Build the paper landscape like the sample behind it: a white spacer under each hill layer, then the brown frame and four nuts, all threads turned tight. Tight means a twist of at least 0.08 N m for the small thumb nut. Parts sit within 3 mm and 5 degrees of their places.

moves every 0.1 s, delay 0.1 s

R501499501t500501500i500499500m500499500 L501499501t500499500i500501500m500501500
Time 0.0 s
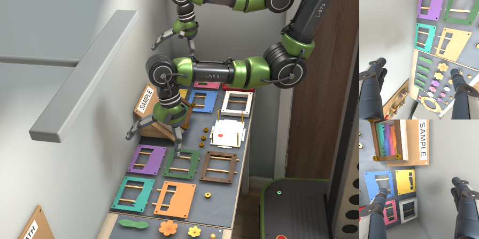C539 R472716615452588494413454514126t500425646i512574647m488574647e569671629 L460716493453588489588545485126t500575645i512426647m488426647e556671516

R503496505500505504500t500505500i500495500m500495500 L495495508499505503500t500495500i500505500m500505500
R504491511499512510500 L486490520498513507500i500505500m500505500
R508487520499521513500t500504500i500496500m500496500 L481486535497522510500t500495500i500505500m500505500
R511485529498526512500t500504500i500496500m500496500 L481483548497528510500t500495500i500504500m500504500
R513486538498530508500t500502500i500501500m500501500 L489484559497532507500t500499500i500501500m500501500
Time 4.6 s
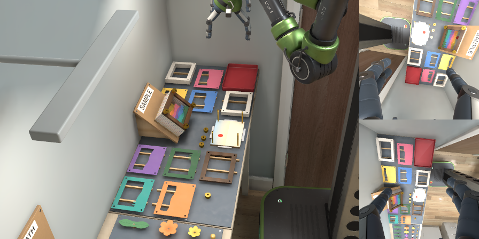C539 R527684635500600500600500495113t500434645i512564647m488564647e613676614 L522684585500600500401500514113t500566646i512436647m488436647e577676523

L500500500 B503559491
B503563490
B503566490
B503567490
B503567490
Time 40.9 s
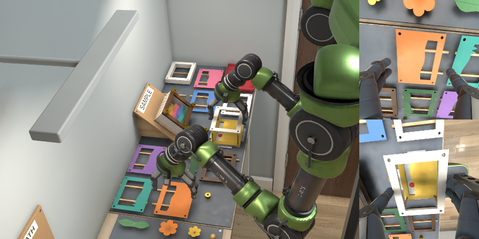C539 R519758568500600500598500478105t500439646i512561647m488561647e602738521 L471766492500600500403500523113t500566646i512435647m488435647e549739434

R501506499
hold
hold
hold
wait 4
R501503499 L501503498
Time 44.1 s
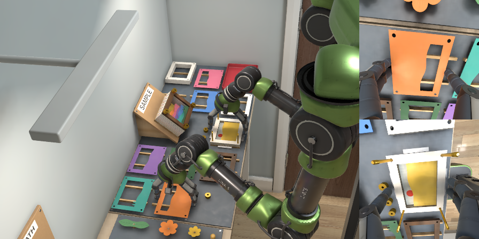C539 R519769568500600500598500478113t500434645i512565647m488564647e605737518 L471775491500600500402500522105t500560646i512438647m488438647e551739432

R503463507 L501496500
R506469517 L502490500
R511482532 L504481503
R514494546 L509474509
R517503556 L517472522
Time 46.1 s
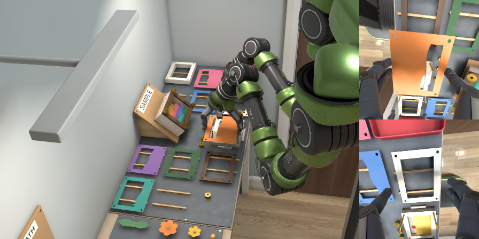C539 R531765608500600500598500478113t500434645i512565647m488564647e585740532 L513753550500600500402500522104t500561646i512439647m488439647e549729467

L505499505
hold
hold
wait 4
L501500504
L503502511
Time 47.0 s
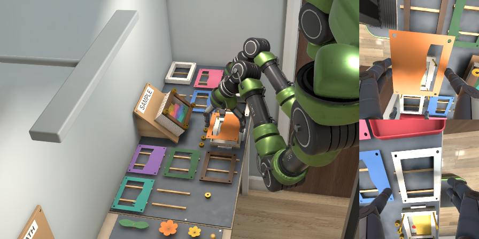C539 R531765608500600500598500478113t500434645i512565647m488564647e585740532 L515753552500600500402500522104t500561646i512439647m488439647e550728469

L505504522
L507506530
L507508532
L506509528
L505510519
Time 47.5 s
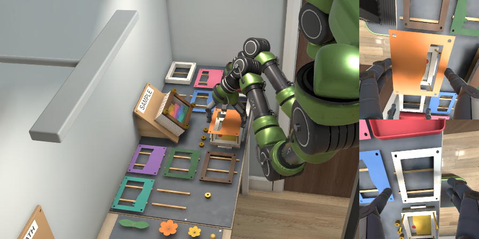C539 R531765608500600500598500478113t500434645i512565647m488564647e585740532 L517756562500600500402500522104t500561646i512439647m488439647e550723477

L503510511
L502508504
L501506501
L501505500
L500505499
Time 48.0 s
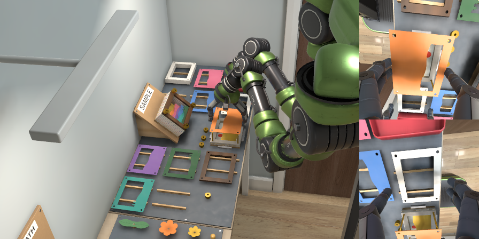C539 R531765608500600500598500478113t500434645i512565647m488564647e585740532 L519760568500600500402500522104t500561646i512439647m488439647e550720480

hold
L500501498
hold
hold
hold
hold
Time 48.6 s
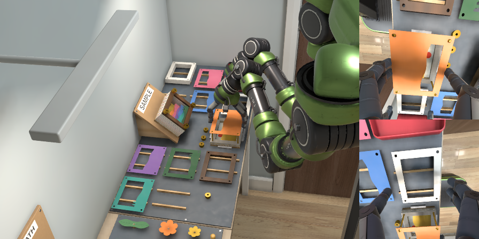C539 R531765608500600500598500478113t500434645i512565647m488564647e585740532 L519762568500600500402500522104t500561646i512439647m488439647e550721480

hold
R501503501 L501503499
R501507503 L501507499
R502513504 L501514499
R502516504 L501519499
R501517502 L501520499
R501514500 L501518499
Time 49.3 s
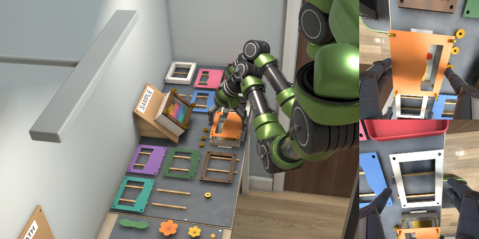C539 R531769609500600500598500478113t500434645i512565647m488564647e585740532 L519766568500600500402500522104t500561646i512439647m488439647e550721480

R501510499 L501513499
R501506499 L501508498i500503500m500503500
R501503499 L501504499t500499500i500501500m500501500
Lt500501500i500499500m500499500
Lt500502500i500498500m500498500
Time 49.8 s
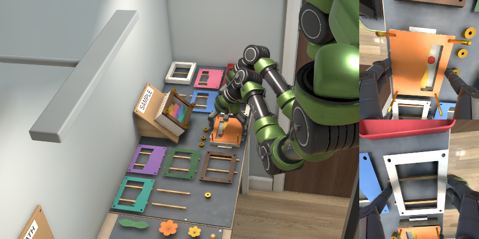C539 R531773610500600500598500478113t500434645i512565647m488564647e586740531 L519772568500600500402500522105t500561646i512439647m488439647e550722479

R500499499 Lt500502500i500498500m500498500
hold
Rt500504500i500497500m500496500 Lt500502500
Rt500505500i500496500 Li500499500m500499500
Rm500496500 Lt500502500
Ri500499500 Li500499500
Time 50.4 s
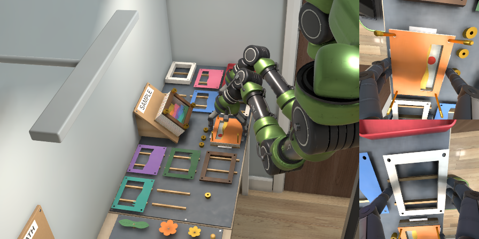C539 R531774610500600500598500478108t500437646i512563647m488562647e586740531 L519772568500600500402500522111t500564646i512437647m488437647e550722479

Rt500505501i500498501m500496501
Rt500506501i500497501m500495501
Rt500507501i500495501m500494501 L500498499
Rt500506501 L500493499
Rt500505501 L501486499
L501474499
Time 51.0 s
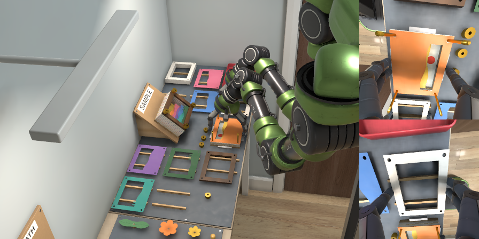C539 R531774610500600500598500478104t500440646i512561647m488561647e586740531 L519771568500600500402500522113t500566646i512436647m488436647e550722479

R501498499 L500465498
R501495499 L498463490
R501489499 L494468480
R500479499 L489480465
R500469498 L484490452
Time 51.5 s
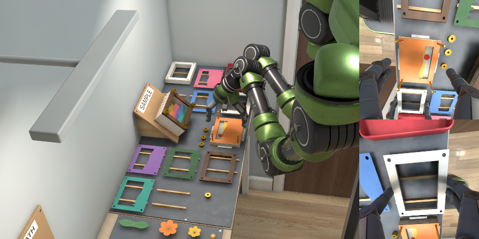C539 R531771610500600500598500478105t500439646i512561647m488561647e586740531 L517757564500600500402500522113t500566646i512436647m488436647e550722478

R499461494 L479498442
R497459487 L475500440
R493466474 L467502444
R490477462 L459504451
R488487455 L450506463
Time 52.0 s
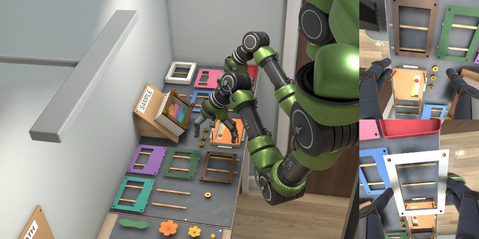C539 R529756604500600501598500478105t500439646i512561647m488561647e584740534 L504756540500600500402500522113t500566646i512436647m488436647e548731461

R488492455 L443508476
R489496460 L438509489
R491497467 L436510498
R494498477 L436510503
R496498485 L438510505
